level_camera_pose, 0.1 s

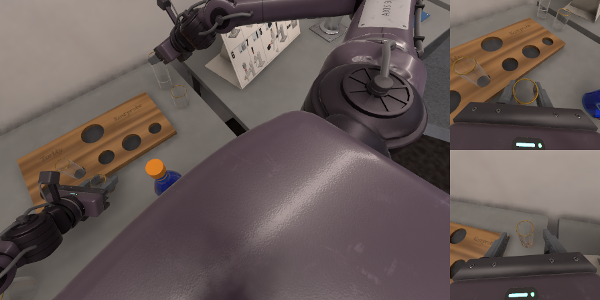R -191 442 544, -63 64 43, 56 0 83, 76. L -325 545 173, 7 68 73, 100 0 -10, 40. Base. Head -50 64. Camera 610, 0 90 44, 100 0 0
R452610386437564543556500583076 L419636293507568573600500490040 B500500500 E500500

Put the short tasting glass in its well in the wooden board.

R452611386 L423631302508568573599500489036
